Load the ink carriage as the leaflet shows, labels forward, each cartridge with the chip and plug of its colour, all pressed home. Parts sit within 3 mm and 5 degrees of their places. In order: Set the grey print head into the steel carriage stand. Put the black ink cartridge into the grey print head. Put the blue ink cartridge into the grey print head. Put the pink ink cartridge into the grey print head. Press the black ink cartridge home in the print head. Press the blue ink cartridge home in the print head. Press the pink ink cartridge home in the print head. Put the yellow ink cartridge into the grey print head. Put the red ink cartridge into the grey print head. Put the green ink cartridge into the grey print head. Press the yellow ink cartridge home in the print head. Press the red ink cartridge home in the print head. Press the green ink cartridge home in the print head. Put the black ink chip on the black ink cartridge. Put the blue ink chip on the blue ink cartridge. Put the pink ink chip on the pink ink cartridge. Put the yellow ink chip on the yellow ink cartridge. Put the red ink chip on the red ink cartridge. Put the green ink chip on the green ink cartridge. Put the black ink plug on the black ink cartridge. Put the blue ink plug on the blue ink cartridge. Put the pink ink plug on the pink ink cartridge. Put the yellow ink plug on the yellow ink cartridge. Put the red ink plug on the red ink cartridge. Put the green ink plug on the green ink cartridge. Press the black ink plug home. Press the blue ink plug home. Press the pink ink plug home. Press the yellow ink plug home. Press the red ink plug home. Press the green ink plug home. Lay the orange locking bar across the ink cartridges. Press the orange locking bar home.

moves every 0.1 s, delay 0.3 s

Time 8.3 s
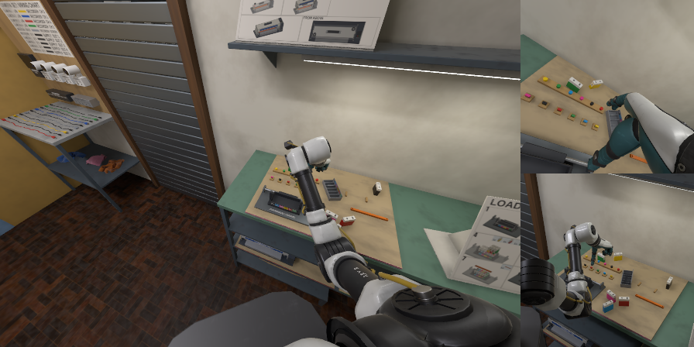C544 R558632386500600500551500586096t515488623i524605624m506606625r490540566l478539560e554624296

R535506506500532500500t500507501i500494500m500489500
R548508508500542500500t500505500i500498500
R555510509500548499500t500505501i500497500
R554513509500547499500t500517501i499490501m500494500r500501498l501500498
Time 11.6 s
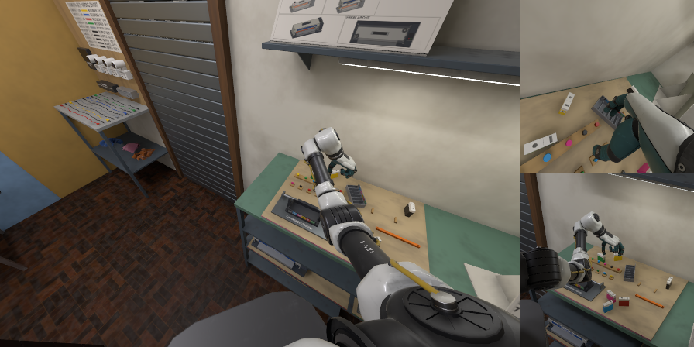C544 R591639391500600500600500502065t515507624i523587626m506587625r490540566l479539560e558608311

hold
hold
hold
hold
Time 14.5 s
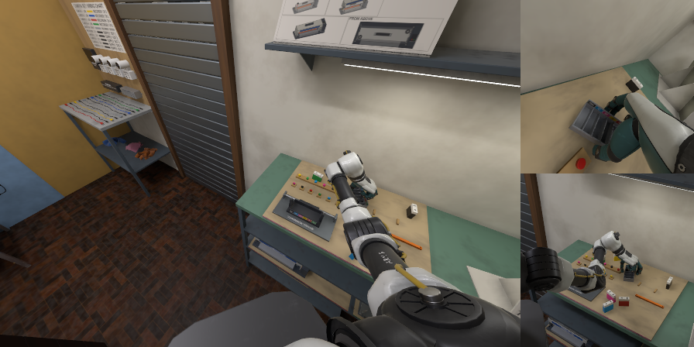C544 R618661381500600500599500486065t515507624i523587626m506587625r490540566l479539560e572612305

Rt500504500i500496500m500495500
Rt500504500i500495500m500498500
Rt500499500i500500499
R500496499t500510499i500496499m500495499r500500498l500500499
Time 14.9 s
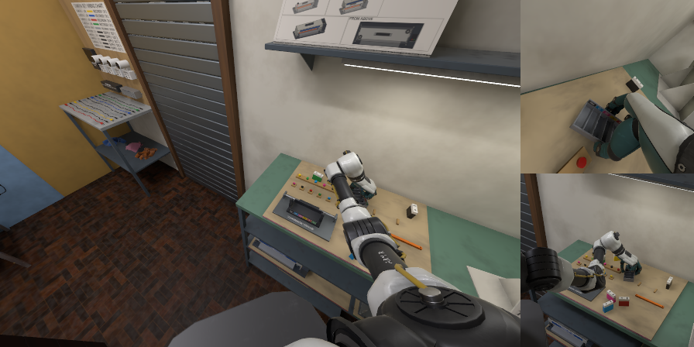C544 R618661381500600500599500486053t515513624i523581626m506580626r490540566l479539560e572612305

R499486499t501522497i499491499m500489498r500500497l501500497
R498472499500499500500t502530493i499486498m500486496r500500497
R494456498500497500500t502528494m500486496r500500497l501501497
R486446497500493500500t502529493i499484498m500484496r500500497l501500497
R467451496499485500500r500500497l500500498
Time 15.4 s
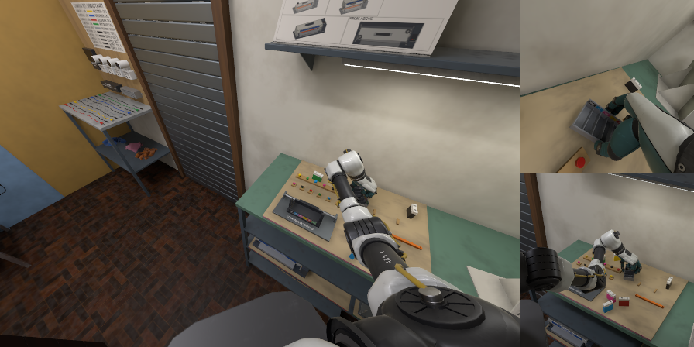C544 R618656381500600500599500487049t515515624i523579625m506579625r490540564l479539558e573611304

R448463495499476500500r500500497l500500498
R433479493499469500500
R426491491500466500500r500501497l500501498
R425498481502465499500
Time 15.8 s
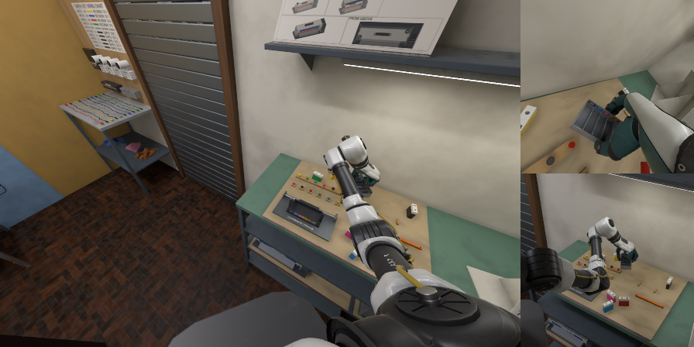C544 R608640380501600500600499502049t515515624i524579625m507579625r490540561l479539555e576612302

R428499469503464498500
R432499459505465497500r500501499l500501498
R436499455506466498500
R447501459506472499500
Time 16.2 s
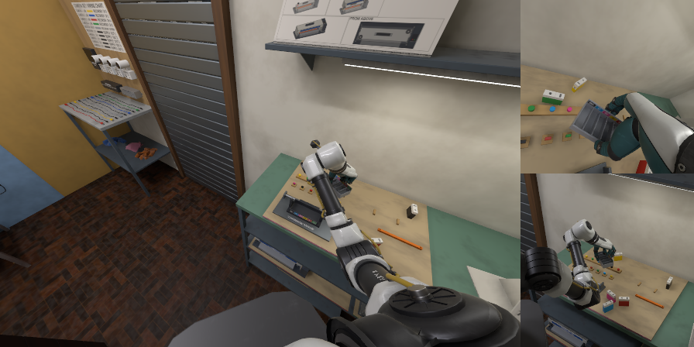C544 R576636373502600503585496553049t515515624i524579625m507579625r490541558l479541553e566627288

R458503467505478499500r499501499
R475504481503487500500
R489504492501494500500
hold
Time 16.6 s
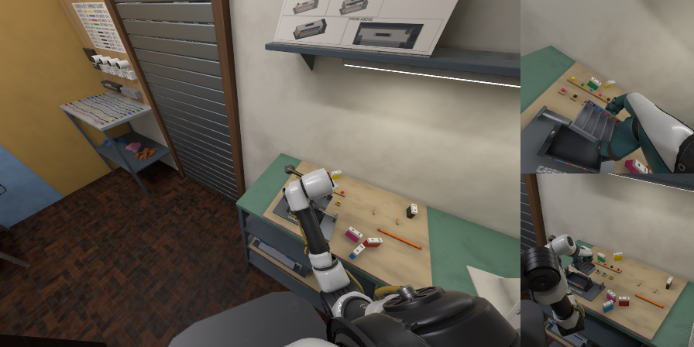C544 R556636360503599511560489579049t515515624i524579625m507579625r490542557l478541551e555636273

hold
hold
hold
hold
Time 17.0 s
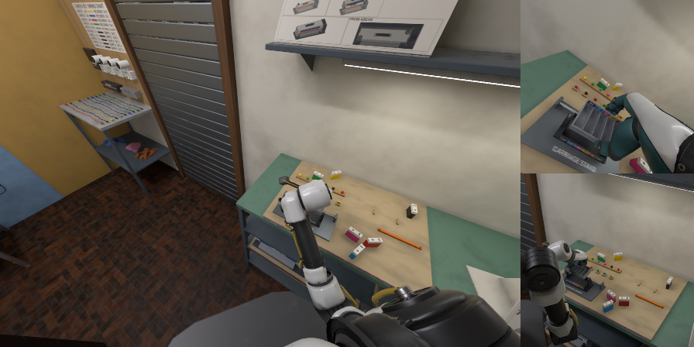C544 R552638356502599513553488584049t515515624i524579625m507579625r490542556l478541551e550638264

hold
R499499500
Rt503530493m499484496r500501499
R499499500
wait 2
R499499500501500502500
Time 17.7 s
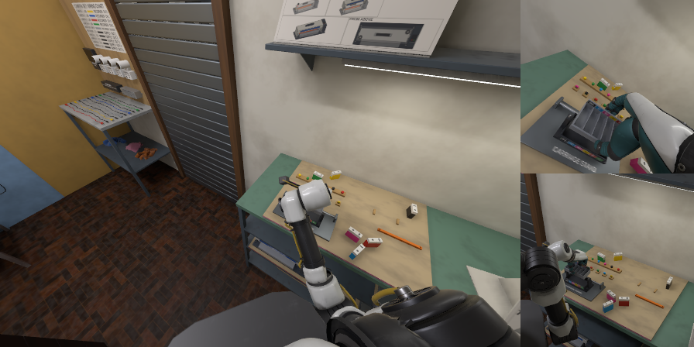C544 R552638356502599513553488584049t515515624i524579625m506579625r490543556l478541551e550638264

R499501500502500503500
R499507500
R499513500501500501500
R499519500
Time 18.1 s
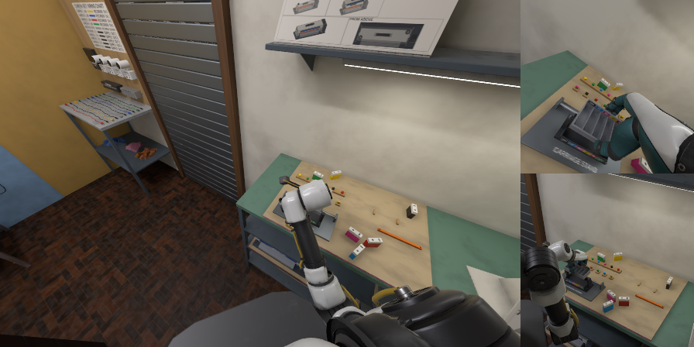C544 R552638357500599514553488584049t516515624i524579625m506578625r490543556l478541551e551638264

R499521500
R499515500
R499506500
R499502500
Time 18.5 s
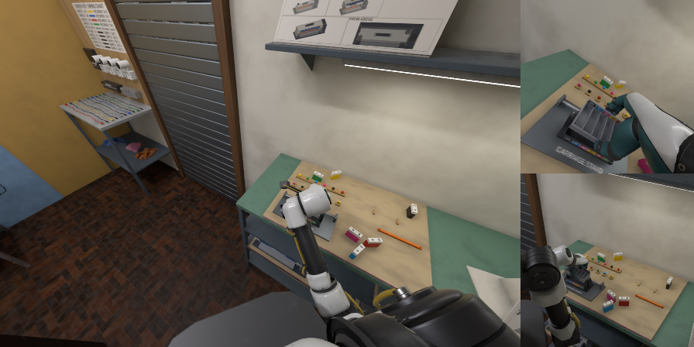C544 R552646357499599515553488584049t516515624i524579625m506578625r490543556l478541551e553639259

R499502500
R499503499
R499502498
R499501498499500500500
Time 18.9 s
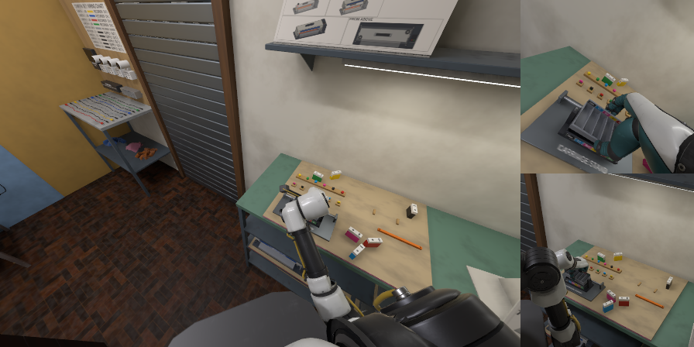C544 R552649357499599515553488584049t516515624i524579625m506578625r490543556l478541551e553639258

R499500498497500500500
R500501501493500501500
R500503502490500501500
R500503502491500501500
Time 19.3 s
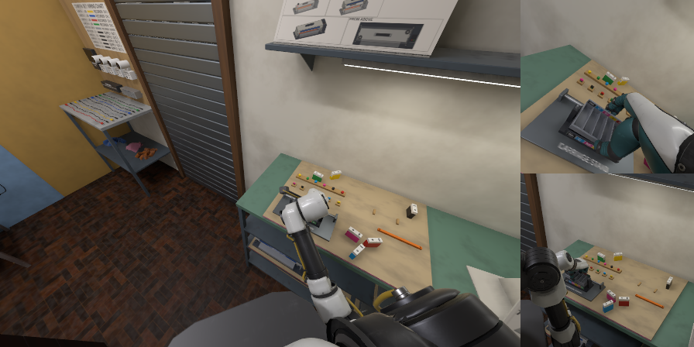C544 R552650357499599514553489584049t516515624i524579626m506579625r490543556l478541551e553639257

R499500502495501500500
R499499501498501500500
R498498500499500500500
hold
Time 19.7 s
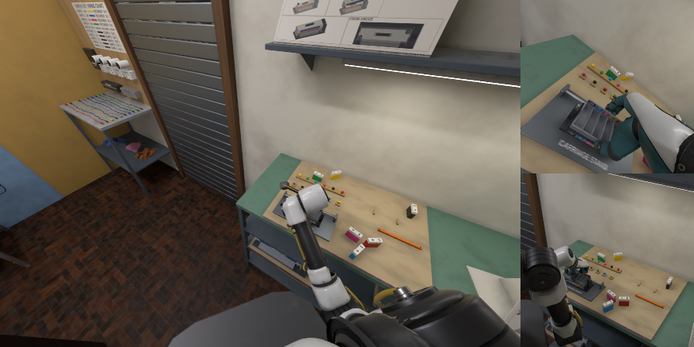C544 R552652357497600503553499584049t516515624i524579626m506579626r490543556l478541551e554638264

hold
R499499500
hold
hold
R498501500
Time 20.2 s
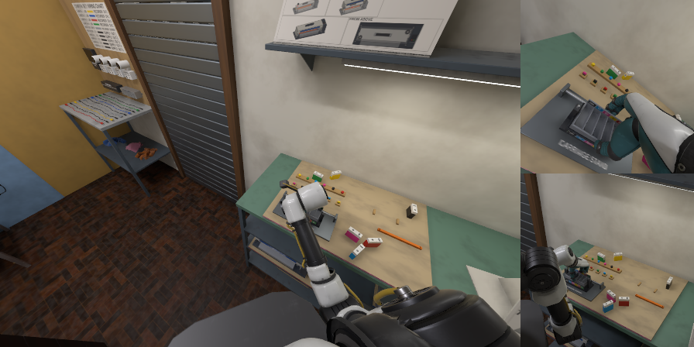C544 R552652357497600502553500585049t515515624i524579626m506579626r490543556l478541551e553638265

R498504500
R498506500
R498506500
R498503500499500499500
R498498500
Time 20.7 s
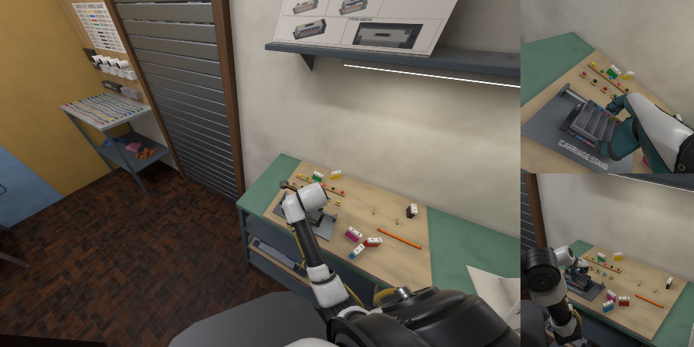C544 R552652358498600502554499584049t515515624i523579626m506579626r490543556l478541551e553638265

hold
hold
Rt502523496i499489499m500488497
Rt501508499i500496499m500496499
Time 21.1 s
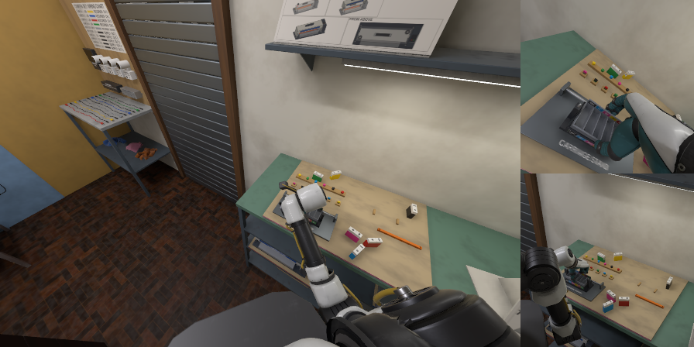C544 R552653358498600501554500584049t515515624i523579626m506579626r490543556l478541551e553638264

Rt500499500i500501500m500501500
Rt500497500i500503500m500503500
Rt500495500i500505500m500505500
R499498499t501483499i500517499m500516499r500498504l500499504
Rt500486500i500513500m500513500r500499504l500499503
Rt500492500i500507500m500508500r500498507l501498505
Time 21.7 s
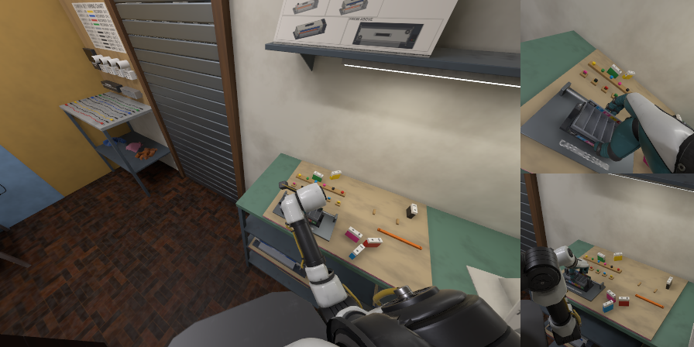C544 R552653358498600501554500584054t515512624i523581626m506582626r490543556l478541551e553638264

Rm500501500l500500503
Rr500500504l500500503
Rr500500502l500500503
Rr500500502l501500502
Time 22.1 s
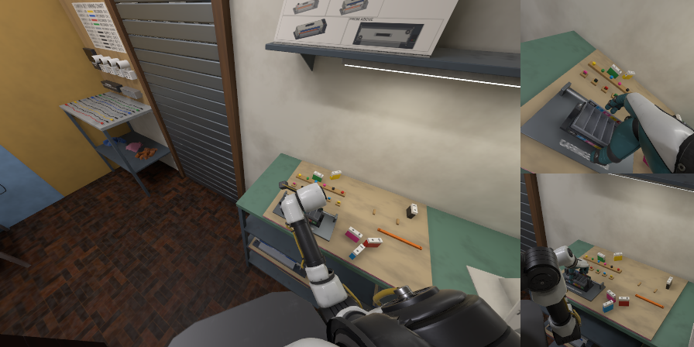C544 R552653358498600501554500584081t515498624i524595626m506595626r490540563l478540556e553638264

hold
Rr500500501l501500501
Rr500500501
R499496500l500499501
R499492500
R499484500499499499500
R499479499499497498500
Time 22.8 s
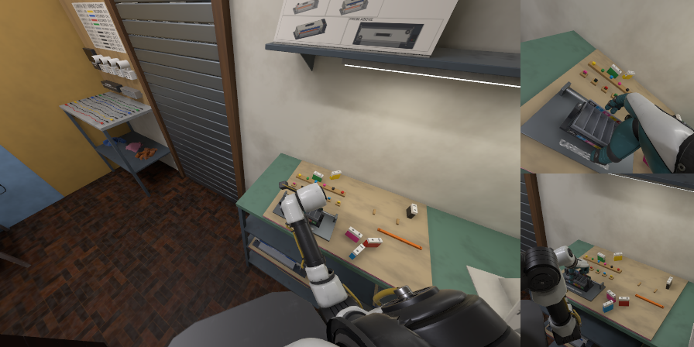C544 R552653357498600501554500584080t515499624i524594626m506594625r490540566l479540559e553638265

R499482500500489499500
R499491499500480499500
R500497499500468500500
R499498499501458500500
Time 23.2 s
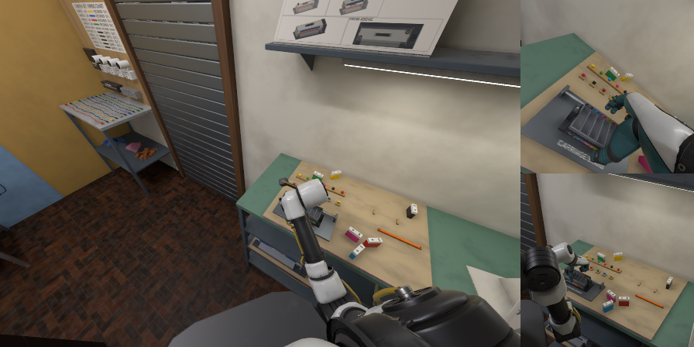C544 R552648358500600500552500585080t515499624i524594626m506594625r490540566l478539560e552638267

R499498499501453500500
R498498499501452501500
R497499499500452501500
R497499498500452501500
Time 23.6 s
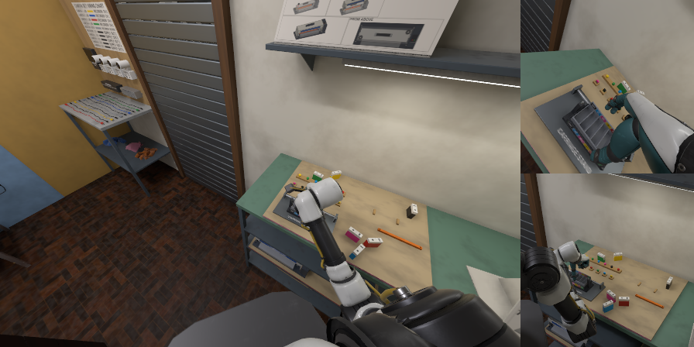C544 R552646358501600501505499600080t515499624i524594626m506594625r490540566l478539560e580631265

R497498499501458502500
R498498500501466502500
R498504501500478502500
R498513501500489501500
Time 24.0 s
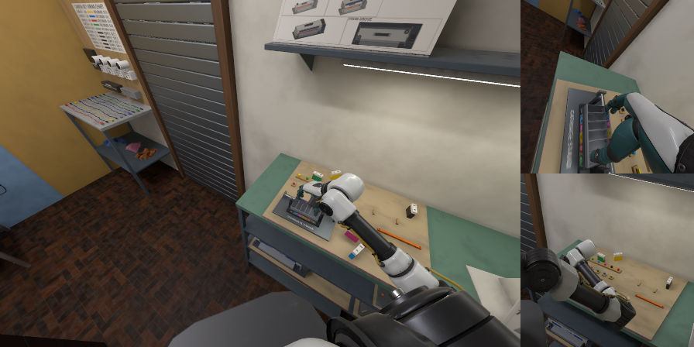C544 R551646357500600501448499585080t515499624i524594626m506594625r490540566l478539560e601614268

R499518500
R499517500
R499513500500500500500
R499511500
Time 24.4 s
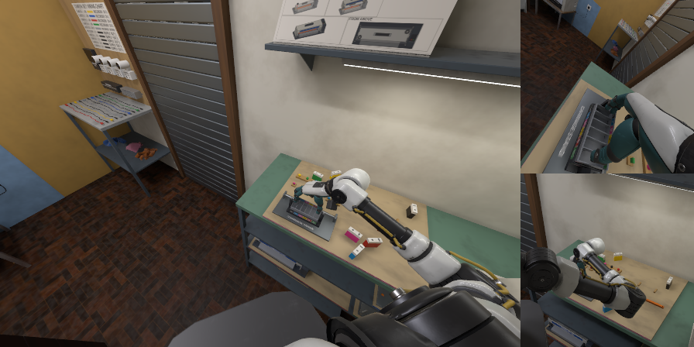C544 R551650357498600501422497562080t515499624i524594626m506594625r490540566l478539560e605609271

R499511500t500501500
R499513499
R499515499
R500516499m501503500
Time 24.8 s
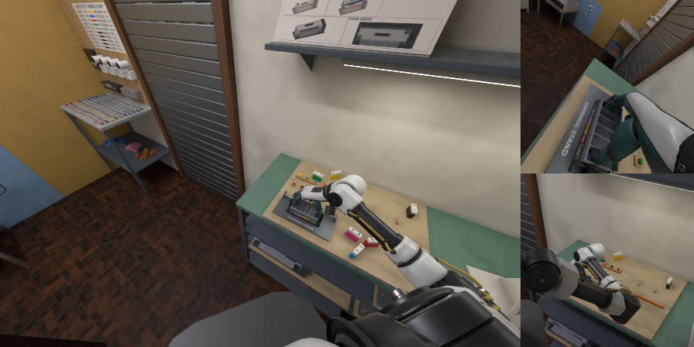C544 R551654358498600502421497562080t515498624i524594626m506593625r490540566l478539560e602612270

Rt501503501m501504501
Ri500502500m501505501
R500515499t501504500i500502499m501506501
Rt500504500i500503499
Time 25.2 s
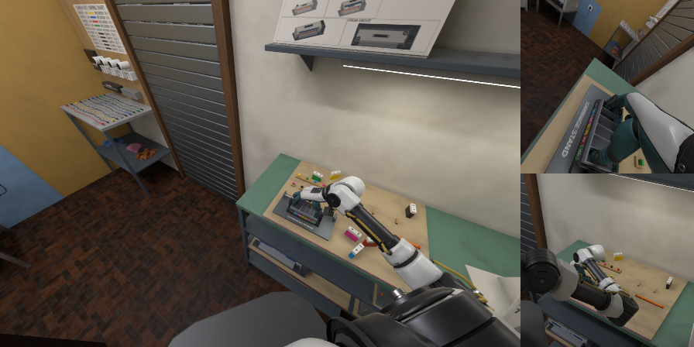C543 R551655359498600503422496562079t515497624i523593626m506591625r490540566l478539560e601614271

Rt500505500m501507501
R500510499t500505501m501508501
R499503499497500499500t500505501
R498498499i500502500m501507501
R497496498498500499500i500501500
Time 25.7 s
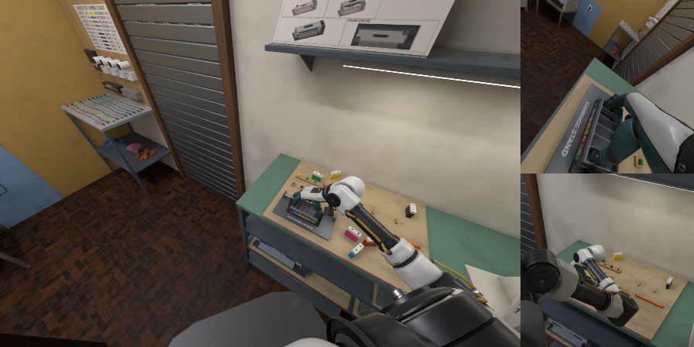C543 R551655359498600503422496562080t515498624i524594625m506592625r490540566l478539560e602613271

R495496496i500499500
R493496494m501506500
R493500494
R495504496t501501500
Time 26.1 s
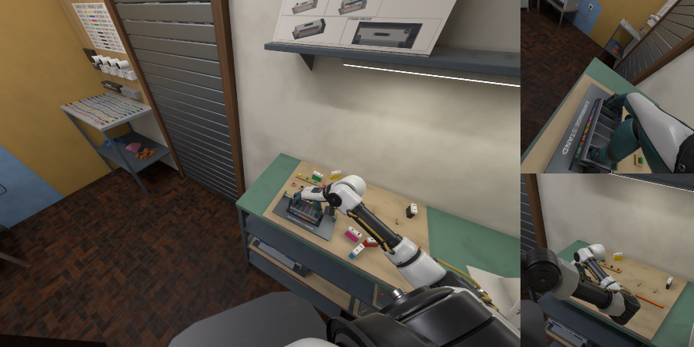C544 R551654357499600501422498562079t515501625i524596625m506595626r490540566l478539560e603612269

R496509498
R497514499m502505499
R497515499
R498515499t501501501
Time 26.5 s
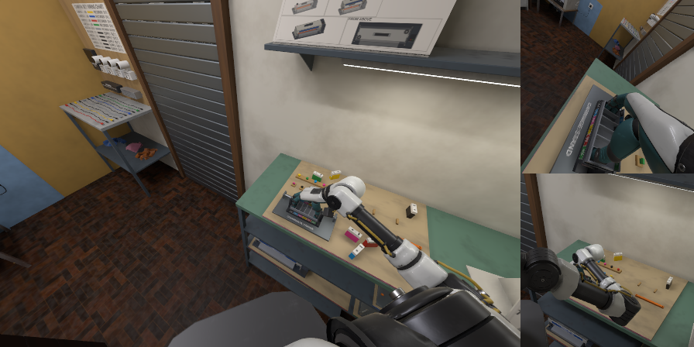C544 R550654356499600502422498562079t514501624i524594625m506595626r490540566l478539560e602612269

R497511500
Rm502506499
hold
Rt502500500m502507499
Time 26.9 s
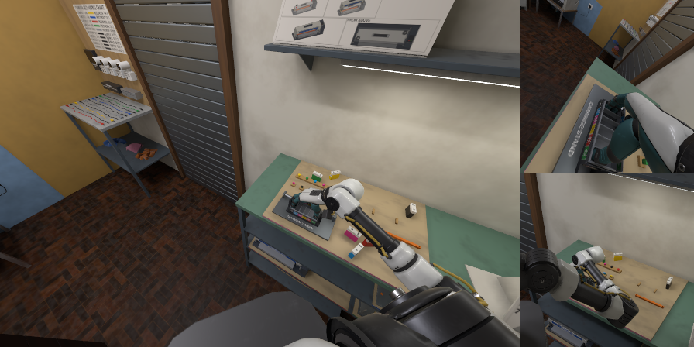C543 R550656357498600503422497562079t514500624i524594625m506594626r490540566l478539560e601614269

hold
R497505499498499499500
R497497499t502499500
R497483499m502507499
R496468500t500499500
R497459501499505499500
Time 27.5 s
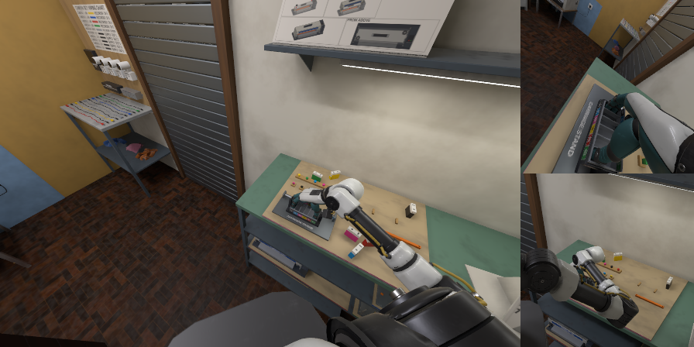C543 R550656356498600502422498562078t515501625i524594625m506594625r490540566l478539560e601614269

R499461502499514499500t499500500m502505499
R502471504500520499500m499497500
R503484505500522500500m498495501
R502494504500516500500m498495501
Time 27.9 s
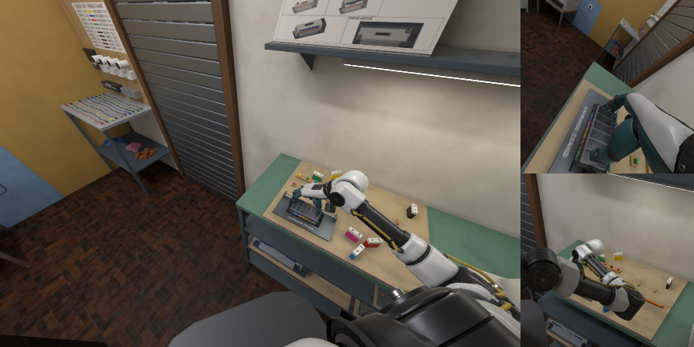C544 R550644356499600500425499566083t516499625i524594625m508600625r490540566l478539560e609604271

hold
hold
R499499500
hold
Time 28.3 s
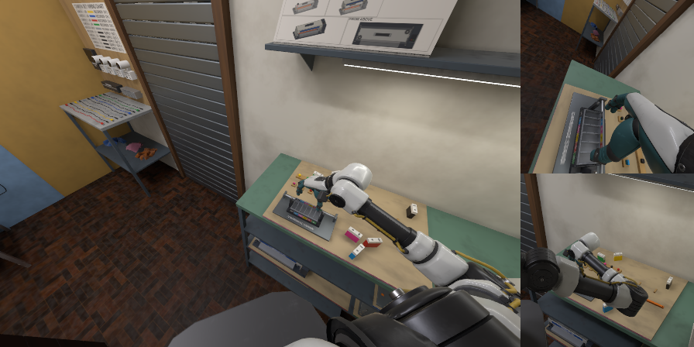C544 R551639358499600500444499583080t516499625i524594625m506595625r490540566l478539560e608605271

hold
Rt499499500i499501501m500497500
Rt499496500i497504501m499480495
Rt500492499i495508499m499461479
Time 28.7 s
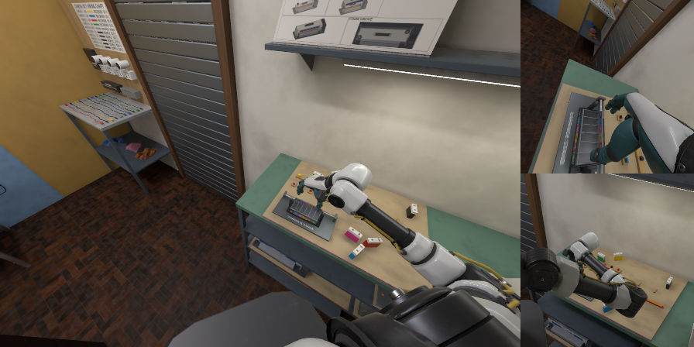C544 R552639357500600500444499583080t516499625i524594625m506595625r490540566l478539560e608605271

Rt500491499i493509498m500458461
Rt500493498m501472461
Rt500496499m501488475
hold
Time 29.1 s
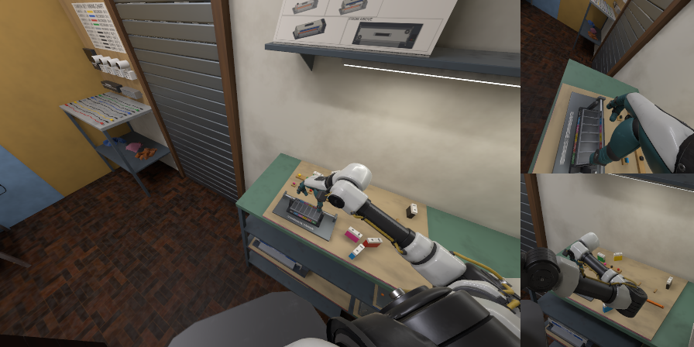C544 R552639357500600500444499583072t515492624i518603625m505555604r490540566l478539560e608605271

Rm500499493
Rt500504501i500498501
R507498506500503500500t500512501i499489501
R518499515500507500500t500512501i499489501
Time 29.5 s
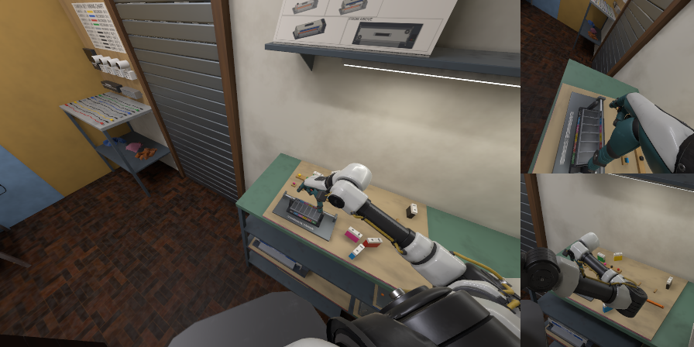C544 R552639357500600500444499583072t515488623i516606624m506544578r490540566l478539560e608605271

R534499527499513500500t500512500i500486500
R548499538500517500500t500508501i500491501m500500499
R553498542500519499500t500502500i500497500m500499500
R552498541500519499500t500512500i500488500m500500499r500500499l500500499
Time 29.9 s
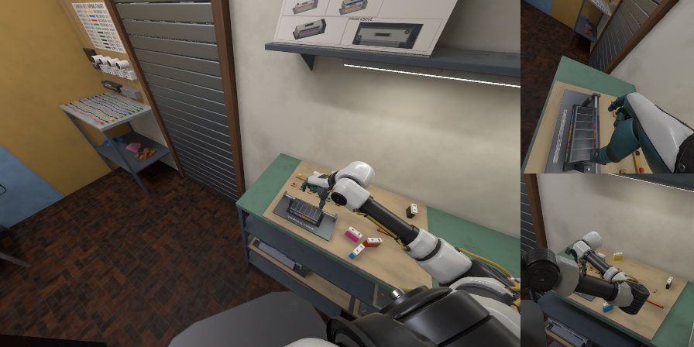C544 R559639363500600500453500588052t515501624i515593625m506544574r490540566l478539560e611600273

R537499530500514500500t500499500i500500499m500500501r500499500l501500500
R520499516501508499500t500500499i500501500r500499500
R507498506i500505500r500500501
R501498501
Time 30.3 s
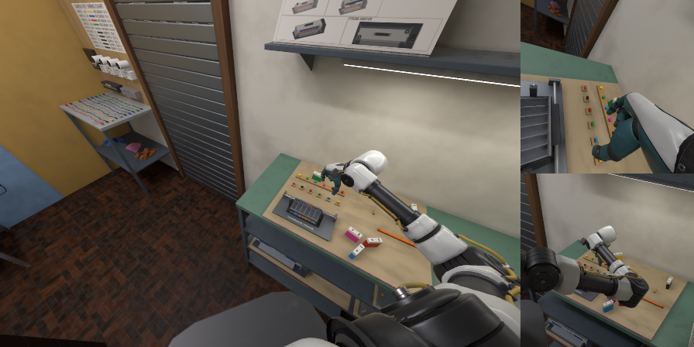C544 R579639379499600499475501597038t515510625i515582625m506544574r490540566l479539559e608600279

R500498499500500500500
R499499499
hold
Rt500500501 B500500494
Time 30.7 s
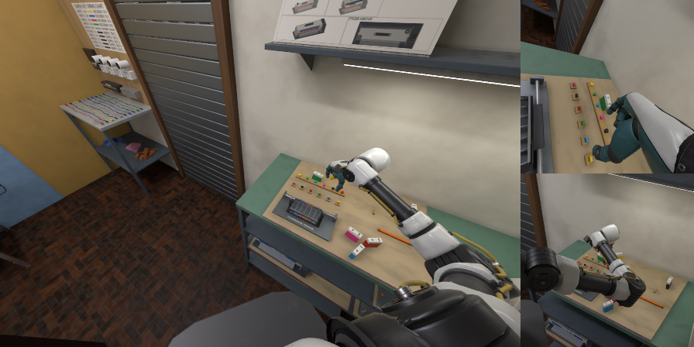C544 R582639380500600500478500598043t515507624i515587625m506544575r490540567l479539560e607601280

B501498480
B503497462
B504495448
B504494437
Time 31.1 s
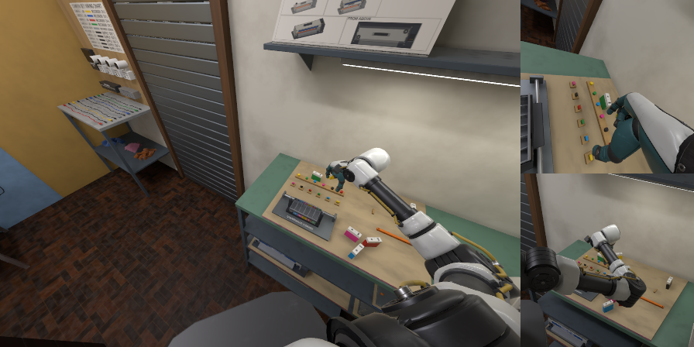C544 R582639380500600500478500598044t515506625i515587625m506544575r490540567l479539560e608601280

B504494431
B504494432
B504495437
B503496450
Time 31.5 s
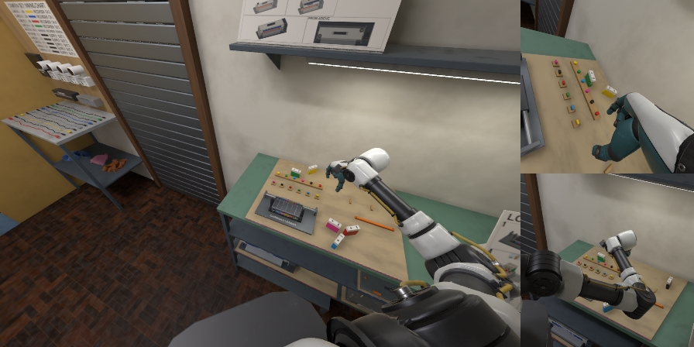C544 R582639380500600500478500598043t515507625i515587625m506544575r490540567l479539560e607601279

B502497467
B501498485
hold
hold
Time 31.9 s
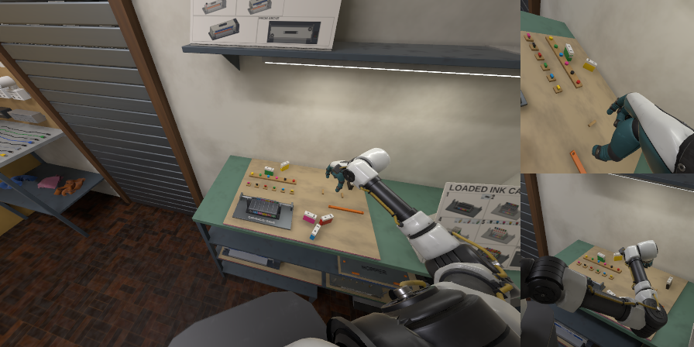C544 R581639380500600500478500598043t515507625i515587625m506544575r490540567l479539560e607601280

hold
R511498508500504500500 B500500500
R525498518500509500500
R541498531500515500500
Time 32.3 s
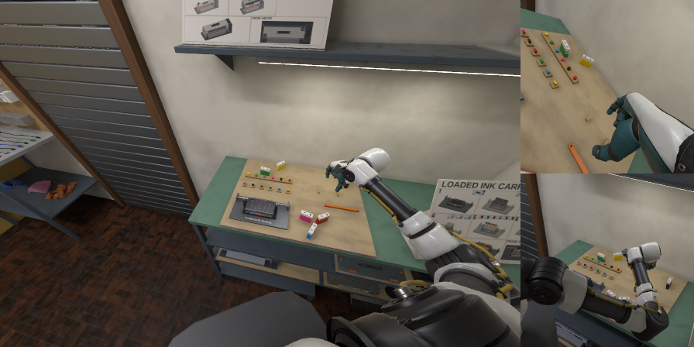C544 R581639380500600500478500598043t515507625i515587625m506544575r490540567l479539560e607601280

R551499539501518499500
R553505540501519499500
R547511535500517499500
R532519523500512499500
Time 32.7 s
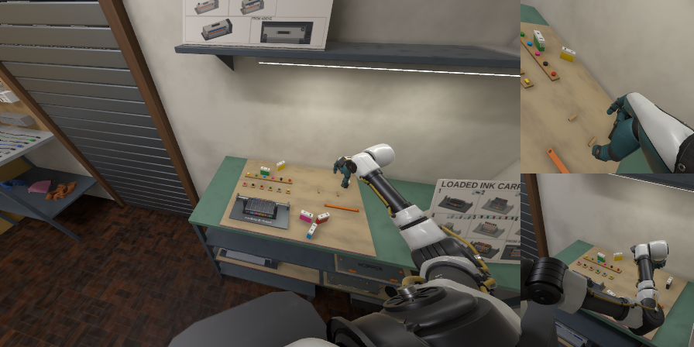C544 R597639392499600500496500600043t515507625i515587625m506544575r490540567l479539560e600604288

R517524512501507499500
R507519504
R502507500
hold
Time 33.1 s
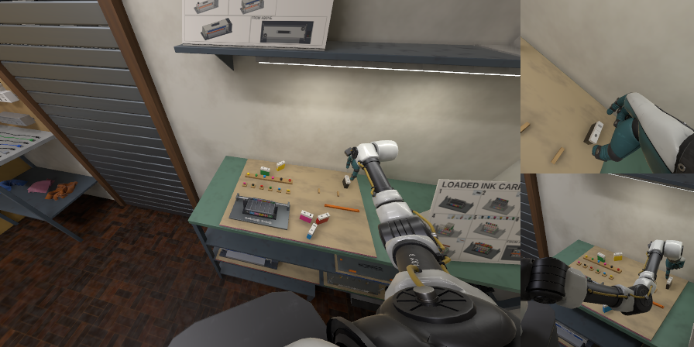C544 R611647402499600499514501599043t515507625i515587625m506544575r490540567l479539560e589604300

hold
hold
hold
R500498498
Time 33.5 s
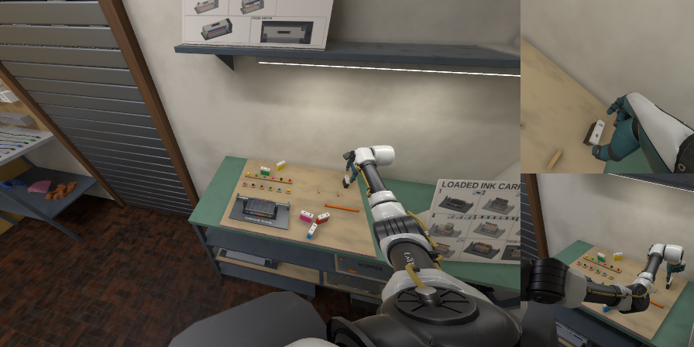C544 R612649403500600500514500599043t515507625i515587625m506544575r490540567l479539560e588605301

R501497498
hold
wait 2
R499506497t500503500i500495500
R499515497
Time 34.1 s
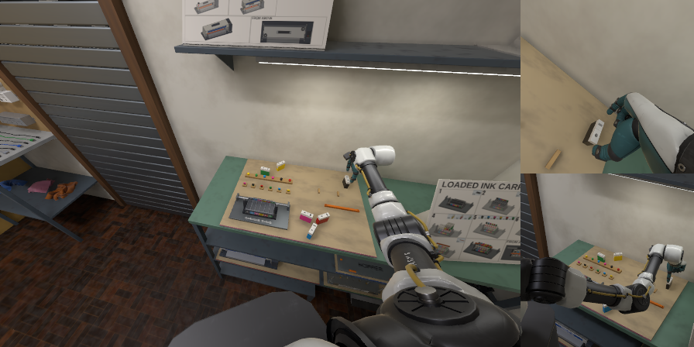C544 R612649403500600500514500599043t515507625i515587625m506544575r490540567l479539560e588604301

R498518497i500495500
R499512499t500502500i500495500
R499506499t500502500i500495500
Rt500502500i500495500
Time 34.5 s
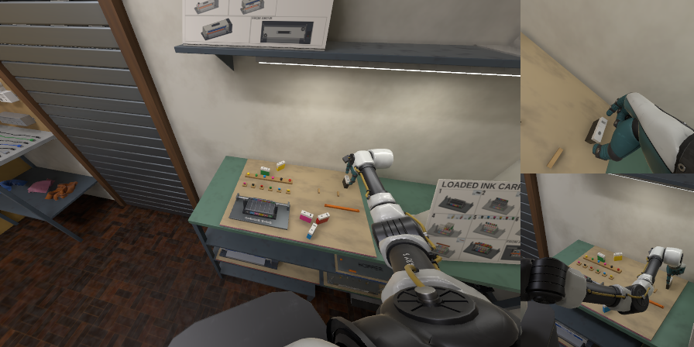C544 R612653402500600500514500599039t515509625i515583625m506544575r490540567l479539560e587605301

R499498498t500503500i500495500
Rt500503500i500495500
Rt500504500i500495500
Rt500504500i500495500
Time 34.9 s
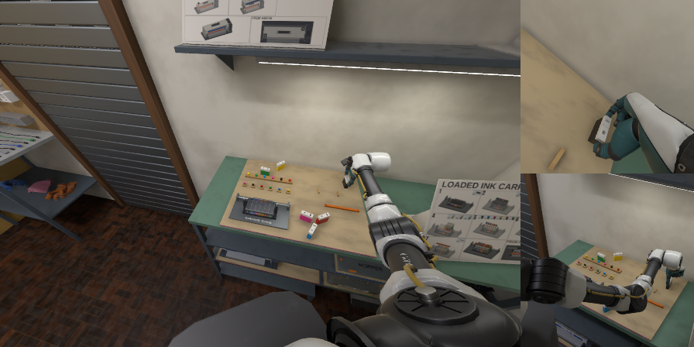C544 R612656402500600500514500599034t515511625i515577625m506544575r490540567l479539560e586606301

R499495498i500496499m500500499r500500499
R499490498t501511499i501489498m500500497r500500497l500500498
R499474499t501519497i502483496l500500497
R498457499t501521496i502481495m500500497r500500497
R493446496500494500500t501522496i502479495m500500497r500500497l501500497
